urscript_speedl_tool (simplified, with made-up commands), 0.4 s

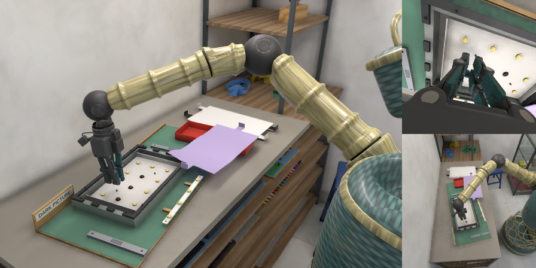R -256 653 978, 11 99 -5, 41 0 91, 11. Camera 741, 1 46 89, 100 -1 0

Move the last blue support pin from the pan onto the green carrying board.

speedl(in_tool([-0.185, -0.106, 0.017, 0.01, 0.14, 0.00]), a=5)
rq_move(255)
